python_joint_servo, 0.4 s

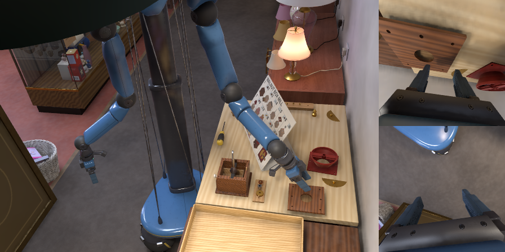R joints 78 -10 71 0 -62 0, 132 -449 726, 0 0 -100, 98 22 0, 94. L joints 26 22 52 -32 -50 59, 544 540 866, 21 55 -81, -93 36 0, 57. Torso joints 831. Base. Camera 1626 31 2111, -79 3 -61, 12 99 -10
right.servo_j([1.353, -0.168, 1.247, 0.000, -1.076, -0.005])
right.gripper.move(0.094)
left.servo_j([0.450, 0.382, 0.899, -0.555, -0.875, 1.029])
left.gripper.move(0.057)
torso.move(0.831)
base.move(0.000, 0.000, 0.000)

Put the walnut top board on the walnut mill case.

left.servo_j([0.450, 0.384, 0.891, -0.556, -0.870, 1.032])
